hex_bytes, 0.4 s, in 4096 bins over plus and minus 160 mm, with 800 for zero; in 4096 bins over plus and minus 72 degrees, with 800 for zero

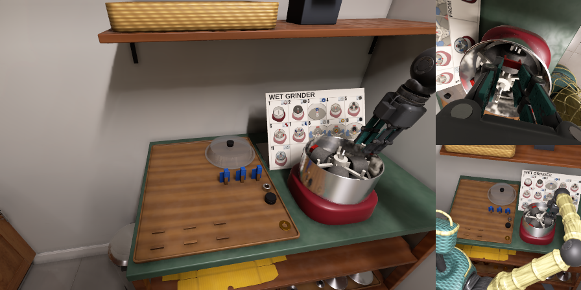R 440 348 519, -16 97 15, 10 17 -98, 28. Base. Head 8 34. Camera 566, 0 56 83, 100 0 0

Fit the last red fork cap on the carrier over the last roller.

86E82E8D080D804805FF9800800800800800
